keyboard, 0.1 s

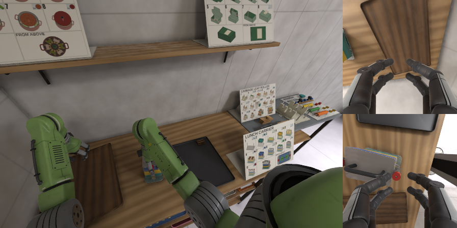R -97 606 330, 0 100 0, 43 0 -90, 33, tips 18 -25 147, 18 25 147, -18 24 147, -18 -25 146. L -455 565 349, -8 99 15, -98 -6 -17, 27, tips 18 21 147, 18 -21 147, -18 -22 147, -18 22 147. Base. Camera 1675, 0 65 76, 100 0 0

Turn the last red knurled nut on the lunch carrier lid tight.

R> s1 q7 j1
